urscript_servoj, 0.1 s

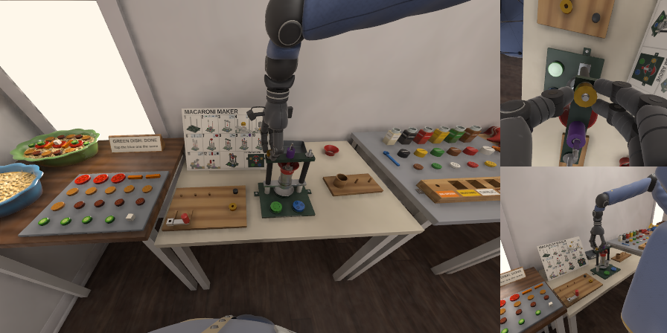R joints 128 22 -108 119 -70 29 167, 610 0 238, 0 0 -100, 95 32 0, 24, tips 0 -24 176, 15 23 178, -15 22 178. Torso joints 544. Head 8 42. Camera 139 8 587, 74 10 -67, 14 -99 0
servoj([2.2404, 0.3850, -1.8836, 2.0685, -1.2270, 0.5112, 2.9204])
rq_move(215)
set_thumb([0.000, -0.024, 0.176])
set_index([0.015, 0.023, 0.178])
set_middle([-0.015, 0.022, 0.178])
set_torso([0.544])
set_head([0.1386, 0.7300])

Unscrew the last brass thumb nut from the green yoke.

servoj([2.2545, 0.3825, -1.9002, 2.0689, -1.2082, 0.5191, 2.7217])
rq_move(224)
set_thumb([0.000, -0.020, 0.176])
set_index([0.015, 0.019, 0.178])
set_middle([-0.015, 0.023, 0.178])
set_torso([0.543])
